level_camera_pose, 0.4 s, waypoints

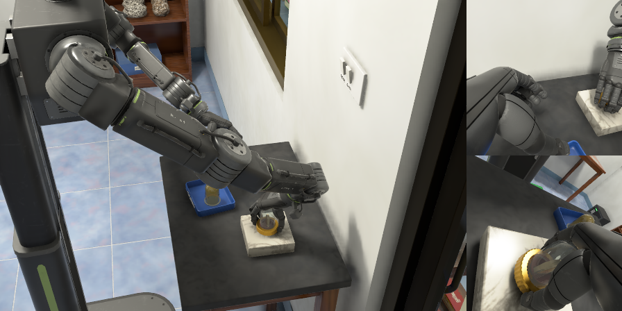R 91 1037 1031, 0 100 0, -90 0 43, 53, tips 13 7 105, 18 73 106, 4 73 105, -10 69 102, -23 72 92. L -22 936 1211, 17 73 -66, -97 1 -24, 60, tips 13 -3 105, 17 -75 106, 3 -76 105, -11 -76 103, -23 -77 91. Base. Camera 1088, 0 62 79, 100 0 0
R523759508500600500410500543053t500500500i500500500m500500500r500500500l500500500 L495734553517573434403501476060t500500500i500500500m500500500r500500500l500500500 B500500500

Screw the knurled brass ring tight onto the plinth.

R523759508500600500425500566034t503535491i499478497m500486498r500495500l500495500 L495734553517573434403501476061t500501500
